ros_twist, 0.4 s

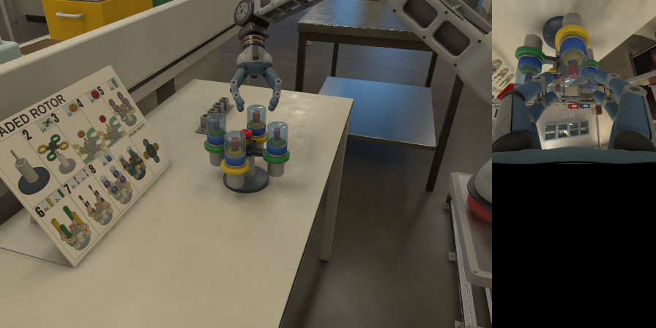R 878 -116 182, -25 68 -69, -94 -34 0, 61, tips 18 -39 147, 18 39 147, -18 39 146, -18 -39 146. Base. Camera 611 827 601, 25 -81 -52, -95 -30 0

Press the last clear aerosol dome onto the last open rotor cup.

twist: {linear: {x: -0.035, y: -0.083, z: 0.145}, angular: {x: 0.00, y: 0.00, z: 0.00}}
gripper: {position: 0.062}
thumb: {thumb_x: 0.000, thumb_y: 0.000, thumb_z: 0.000}
index: {index_x: 0.000, index_y: 0.000, index_z: 0.000}
middle: {middle_x: 0.000, middle_y: 0.000, middle_z: 0.000}
ring: {ring_x: 0.000, ring_y: 0.000, ring_z: 0.000}
cmd_vel: {linear: {x: 0.000, y: 0.000}, angular: {z: 0.000}}
